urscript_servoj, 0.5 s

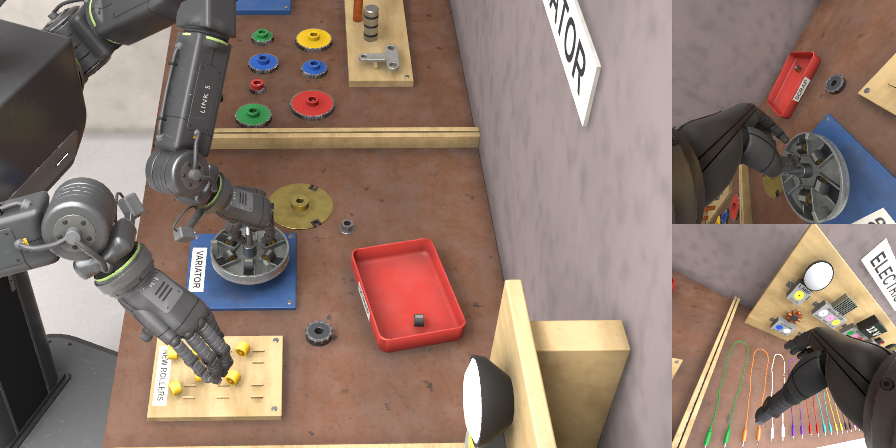R joints 141 54 -121 90 99 -71 32, 560 -309 342, 0 0 -100, 100 0 0, 81, tips 13 -10 103, 18 89 104, 3 90 105, -11 90 102, -24 88 86. L joints 131 6 -131 117 89 -75 118, 446 75 115, -10 25 -96, -91 -41 -1, 12, tips 12 -23 104, 13 -57 106, 6 -37 62, -8 -34 55, -18 -33 50. Torso joints 633. Base. Camera 979 -905 1235, -27 66 -70, 92 39 1
servoj([2.4663, 0.9381, -2.1074, 1.5676, 1.7262, -1.2429, 0.5641]) # right
rq_move(0) # right
set_thumb([0.013, -0.010, 0.103]) # right
set_index([0.018, 0.089, 0.104]) # right
set_middle([0.003, 0.090, 0.105]) # right
set_ring([-0.011, 0.090, 0.102]) # right
set_little([-0.024, 0.088, 0.086]) # right
servoj([2.2777, 0.1023, -2.2852, 2.0386, 1.5488, -1.3170, 2.0657]) # left
rq_move(218) # left
set_thumb([0.012, -0.023, 0.104]) # left
set_index([0.013, -0.057, 0.106]) # left
set_middle([0.006, -0.037, 0.062]) # left
set_ring([-0.008, -0.034, 0.055]) # left
set_little([-0.018, -0.033, 0.050]) # left
set_torso([0.633])
set_base([0.000, 0.000, 0.0000])

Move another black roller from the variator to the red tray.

servoj([2.4675, 0.9383, -2.1070, 1.5688, 1.7258, -1.2433, 0.5652]) # right
servoj([2.1893, 0.0294, -2.3441, 2.0470, 1.4821, -1.2798, 2.1851]) # left
rq_move(220) # left
set_thumb([0.013, -0.023, 0.104]) # left
set_index([0.012, -0.057, 0.106]) # left
set_ring([-0.009, -0.034, 0.055]) # left
set_little([-0.017, -0.033, 0.049]) # left
set_base([0.000, 0.000, -0.0001])
